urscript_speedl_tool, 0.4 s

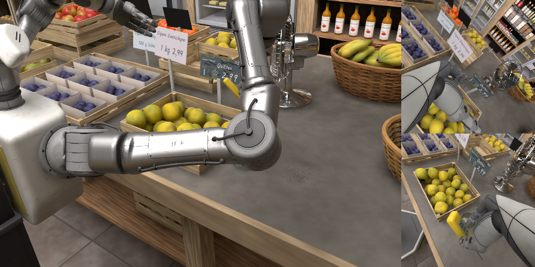R 84 471 996, -28 91 -32, 7 35 94, 14, tips 15 29 134, 17 70 135, 7 49 68, -11 46 60. L -176 350 1272, 88 46 -9, 13 -43 -89, 104, tips 9 10 133, 25 -112 135, 6 -113 135, -11 -113 131. Camera 792, -3 52 85, 100 6 0

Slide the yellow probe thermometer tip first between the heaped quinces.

speedl(in_tool([0.153, 0.121, -0.034, 0.07, 0.35, -0.60]), a=5) # right
rq_move(254) # right
set_thumb([0.000, 0.000, 0.000]) # right
set_index([0.000, 0.000, 0.000]) # right
set_middle([0.000, 0.000, 0.000]) # right
set_ring([0.000, 0.000, 0.000]) # right
speedl(in_tool([0.000, 0.000, 0.000, 0.00, 0.00, 0.00]), a=5) # left
rq_move(0) # left
set_thumb([0.000, 0.000, 0.000]) # left
set_index([0.000, 0.000, 0.000]) # left
set_middle([0.000, 0.000, 0.000]) # left
set_ring([0.000, 0.000, 0.000]) # left
